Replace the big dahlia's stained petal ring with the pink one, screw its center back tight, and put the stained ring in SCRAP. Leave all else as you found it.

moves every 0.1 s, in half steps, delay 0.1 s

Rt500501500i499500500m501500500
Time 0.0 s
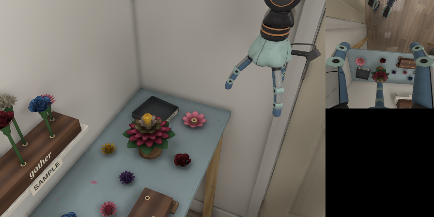C540 R557615401500600500424500435142t500418647i571541647m429541647e632521370

R488504504500520500500t500512500i490494500m510494500
R470512509500552500500
R452518515500578500500t500511500i491495500m509495500
R443522517500594500500t500507499i491495499m509495499
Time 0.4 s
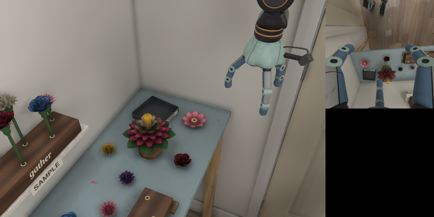C540 R552617403501600500407500464124t500430647i561535647m439535647e626522373

R437524519500606500500t500506500i491495500m509495500
R437524519501608502500t500505500i491495500m509495500
R438524517501606502500t500506500i490494500m510494500
R438524517501606502500t500507500i490494500m510494500
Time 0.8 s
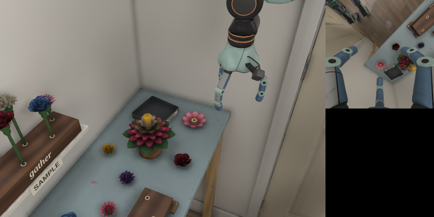C540 R539622407501600500406501533107t500436647i552530647m448530647e615525377

R440524519501606502500t500508500i490494500m510494500
R438524520500608503500t500508500i490494500m510494500
R438524520500606503500t500508500i490494500m510494500
R437524519501608502500t500508500i490494500m510494500
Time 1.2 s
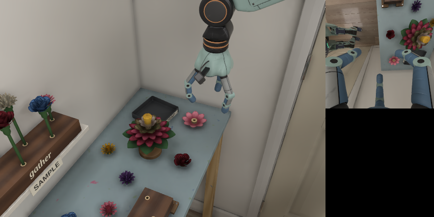C540 R526627411501600499458501591082t500446647i540523647m460523647e602530382

R438524517501606502500t500508500i489494500m511494500
R438524517501606502500t500511500i489494500m511494500
R440524519501606502500t500512500i490495500m510495500
R438524520501608502500t500512500i495497500m505497500
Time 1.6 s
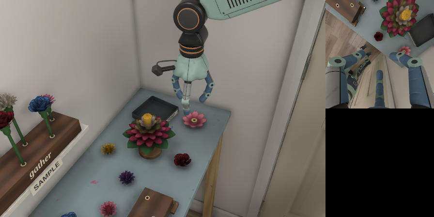C540 R512632415501600500536500593056t500457647i528516647m472516647e590538386

R437522519500606503500t500512500i497498500m503498500
R437524519500608503500t500502499i497498499m503498499
R447522516501592502500t500509497i486492494m514492494
R458516510501574502500t500505500i499500500m501500500
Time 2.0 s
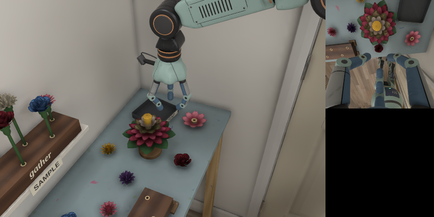C540 R499638419500600500592500540042t500467646i523514647m477513647e578549390

R473510507501548502500t500510498i490494496m510494496
R490504503500520500500t500516494i484491491m516491491
R498500501t500500501i505503502m495503502
Rt500495503
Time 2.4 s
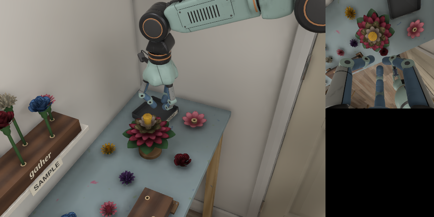C540 R494639420500600500599500511011t500481642i509506640m491505640e573555391

hold
B505502500
Rt500499500 B517508500
B529513500
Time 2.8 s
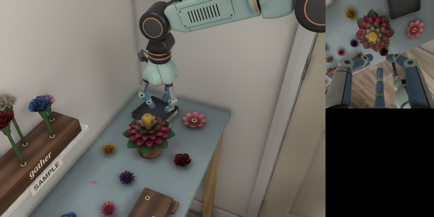C540 R493639421500600500599500512037t500473647i523513647m477513647e570555393

B534516500
B528513500
B515507500
hold
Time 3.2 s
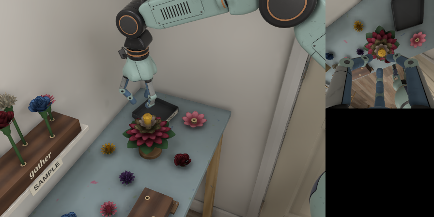C540 R479640427501600500599499512037t500473647i523514647m477513647e560555398

hold
hold
hold
hold
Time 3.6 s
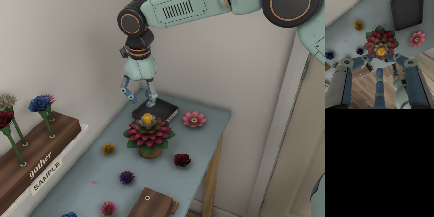C540 R480639427500600500599500512037t500473647i523514647m477513647e559555398

hold
hold
R506520501
R510542500
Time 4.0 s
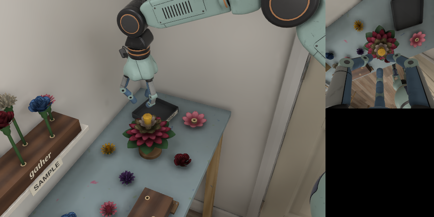C540 R480640427500600500599500512037t500473647i523514647m477513647e559555398

R510556500
R506562501
R501558502
R500550500
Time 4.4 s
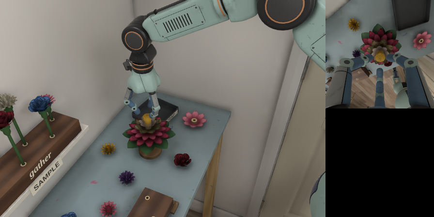C540 R482652427500600500599500512037t500473647i523514647m477513647e558557399

R500530500
R500512500
R500502500
hold
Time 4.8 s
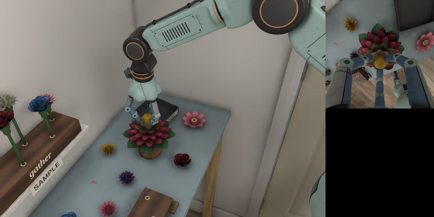C540 R482658427500600500599500512037t500473647i523514647m477513647e556559400

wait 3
Rt500505500i495497500m505497500
R502502499
Rt500505500
R502500499500498500500t500505500i495497500m505497500
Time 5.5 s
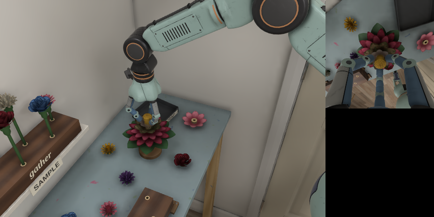C540 R482658427500600500599500512029t500477647i519512647m481511647e556559400

R502500499500492500500t500505500i499499500m505497500
R500500500500484500500t500502500m505497500
R500500500500466500500t500506497i491495495m508496496
R500500500500448500500t500518491i475485485m522487486
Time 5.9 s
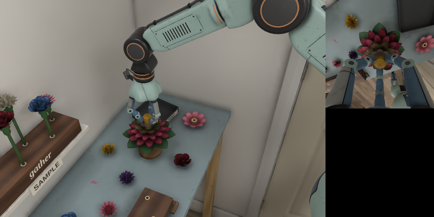C540 R482658427500600500598500521025t500480647i519511648m484509648e556559400

R500500500500420500500t500525486i467480477m530484477
R500500500500398500500i469480478m530485478
R500498500500388500500t500525486i469479477m532485477
R500498500500386500500t500527483i466477472m535483472
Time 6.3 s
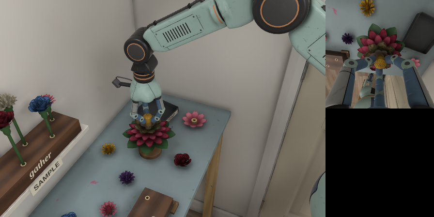C540 R482658427500600500566500575021t500482646i517511646m484507646e556559400

R500498500500382500500t500530481i463476468m538482468
R499498498500384500500t500531479i462475465m539481465
R497498500500386500500m539481466
R497498500500384500500t500530480i462474465
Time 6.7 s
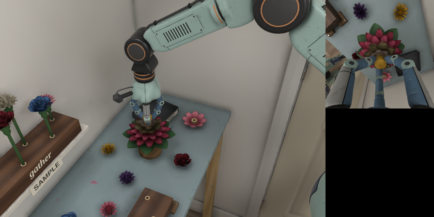C540 R483658427500600500485500599020t500483645i516512646m485508646e556559400

R499498498500386500500
R498498497500384500500
R498498497500386500500
R498498497500384500500
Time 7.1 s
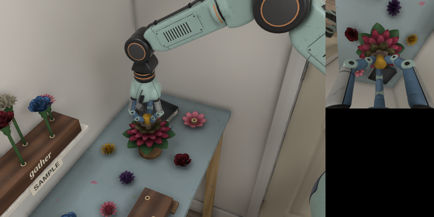C540 R483658427500600500415500553020t500483645i516511646m484508646e557559400

R499498496502386499500m540482465
R499498496502384499500
R499498496500386500500
R499498496500384500500i463473466
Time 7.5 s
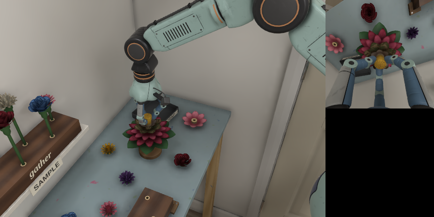C540 R482658427500600500404500472020t500482645i516511646m484508646e556559400

R501498494502384499500
R501498494502386499500
R501498494502384499500
R504498495502386499500m540483465
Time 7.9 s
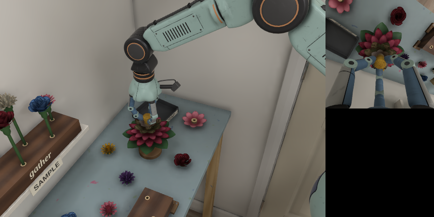C540 R482658427499600500459500409020t500482645i517511646m485507646e556559400

R504498495502384499500
R502498496500384497500
R503496498500384497500
R503496498500392500500
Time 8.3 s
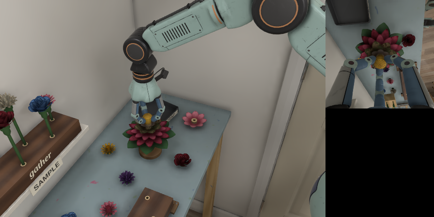C540 R482658427500600500543500410020t500482645i517510646m485508646e556559400

R504498499500432500500
Rm539484466
hold
hold
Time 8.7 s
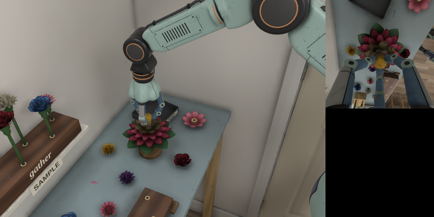C540 R482658427500600500575500434020t500482645i517510646m486508646e556559399

R503496500t500517492i478485487m523490487
Rt500499500i499500500m500499500
R503496500500512500500t500498500i501501500m498501500
R503496500500528500500t500496500i503502500m497502500
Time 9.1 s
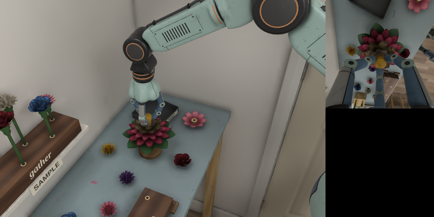C540 R482658427500600500575500434023t500480646i519510647m484508647e556559399

R503498500500562500500t500497499i503502499m497502499
R500500500498594501500
R500500500498608501500
R500500500500610500500m498502500
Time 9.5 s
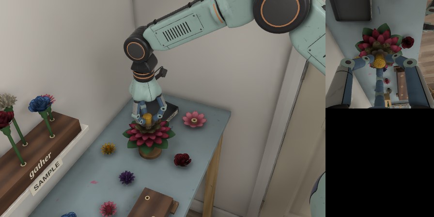C540 R482657427500600500531500405030t500477645i521512646m481511646e556559400

R500500500500612500500t500499501m497502501
R500500500500612500500
R500500500500612500500t500499501
R500500500500612500500
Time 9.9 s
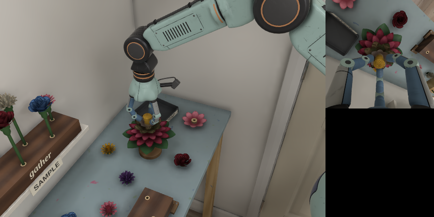C540 R482657427500600500442500419034t500476646i522512646m478512647e556559399

R500500500498610501500t500499500
R500500500498612501500
R500500500500612500500
R500500500500610500500
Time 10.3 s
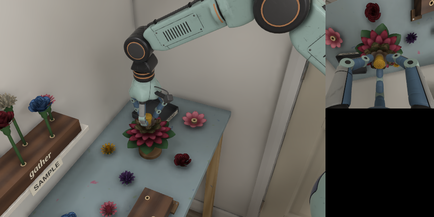C540 R482657427500600500401500488034t500475646i522512646m478512647e556559399

R500500500500612500500
R500500500498612501500
R500500500498612501500
R500500500500612500500
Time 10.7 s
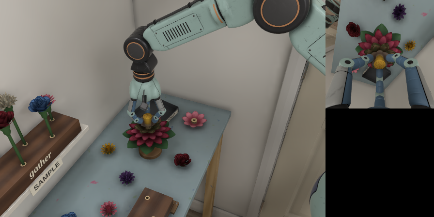C540 R482657427500600500424500565034t500475646i522512646m478512647e556559400

R500500500500612500500
R500500500500612500500
R500500500501612502500
R500500500501612502500
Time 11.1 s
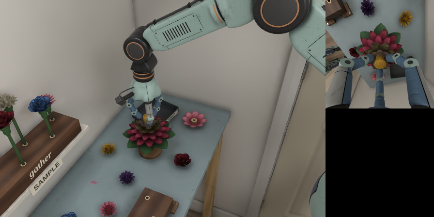C540 R482657427500600500486500599034t500475646i522512646m478512647e556559400

R500500500498612501500
R500500500498610501500
R500500500500612500500
R500500500500610500500
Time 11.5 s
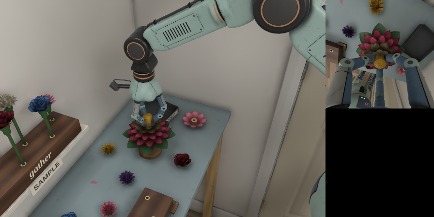C540 R482657427500600500565500576034t500475646i522512646m478512647e556559400

R500500500500610500500
R500500500500602500500
R500500500500564500500
hold
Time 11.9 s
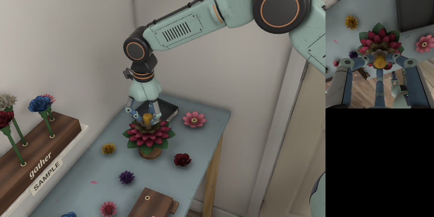C540 R482657427500600500599500510034t500475646i522512646m478512647e556559399

hold
R500500500501500502500
hold
hold
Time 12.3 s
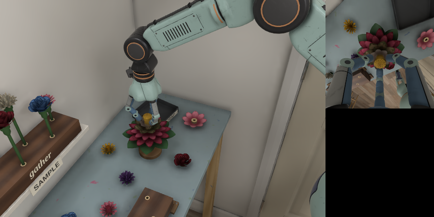C540 R482657427500600500600500506034t500475646i522512646m478512647e556559399

Rt500504500i496498500m505497500
hold
R500502500t500504500
R500502500499494498500t500504500i496498500m505497499
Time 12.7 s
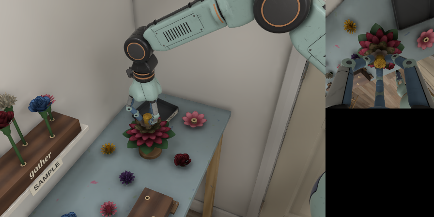C540 R482657427500600501600500506027t500478646i519511646m482510647e557558399

R498502501499476498500t500504500i501500500m505497500
R498500501500454500500t500501500i499499500m502499500
R500500500500422500500t500506497i491494495m510495495
R501500502500398500500t500511495i483490491m518491490
